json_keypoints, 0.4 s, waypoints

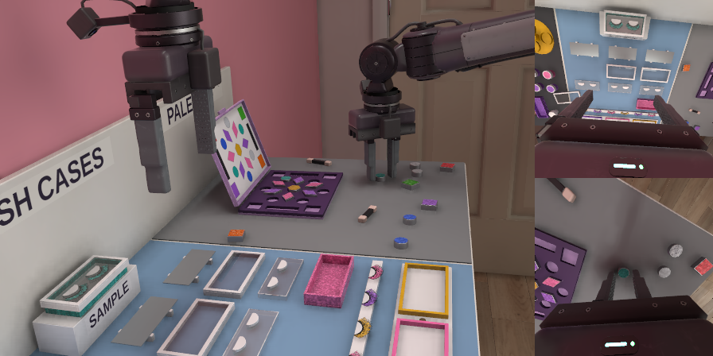R 318 -298 19, 0 0 -100, -87 -50 0, 31. L 469 201 208, 0 0 -100, 0 -100 0, 110. Base. Camera 212 715 391, 29 -89 -35, -96 -29 -7
{"right": {"points": [318.2, -297.7, 138.7, 340.3, -285.4, 18.7, 296.4, -310.8, 18.7]}, "left": {"points": [469.7, 201.5, 328.3, 469.4, 136.4, 208.4, 469.4, 266.4, 208.2]}, "base": [0.0, 0.0, 0.000]}

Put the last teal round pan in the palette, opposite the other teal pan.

{"right": {"points": [318.9, -297.4, 138.7, 334.0, -289.2, 18.7, 304.0, -306.4, 18.7]}, "left": {"points": [469.5, 201.5, 328.3, 469.3, 136.5, 208.3, 469.2, 266.5, 208.2]}, "base": [-0.1, -0.1, 0.000]}
